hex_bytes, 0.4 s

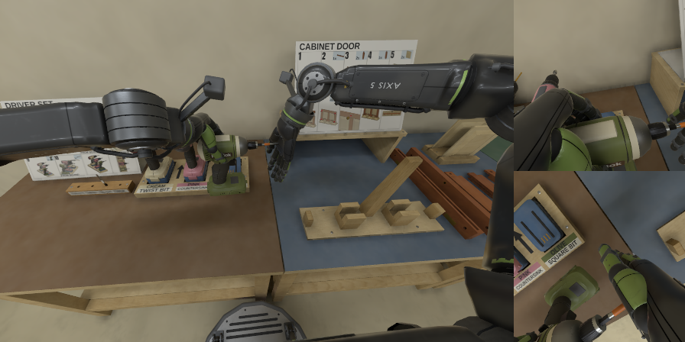R -13 303 345, -86 46 -23, 42 88 21, 28, tips 55 104 75, 26 141 100, 4 153 102, -17 145 97, -40 123 85. L -84 270 345, 42 88 22, 29 10 -95, 45, tips 6 -14 123, 21 -73 125, 4 -74 126, -12 -74 121, -27 -81 110. Base. Camera 539, 0 71 70, 100 0 0

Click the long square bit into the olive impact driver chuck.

7E087771B800800800B4C8008008008008008008008008008008008008008008007FC8017FD800800800B297F17FF800800800800800800800800800800800800800800800800
